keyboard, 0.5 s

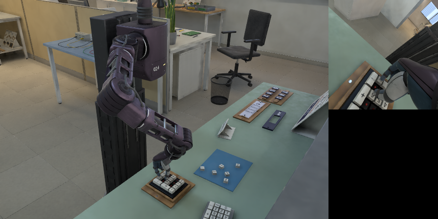R -2 688 780, 9 99 -8, -75 12 65, 13, tips 13 22 104, 13 58 106, 6 37 62, -8 34 56, -18 33 50. Base. Camera 1502, 0 47 88, 100 -1 0

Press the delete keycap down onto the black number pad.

> f5
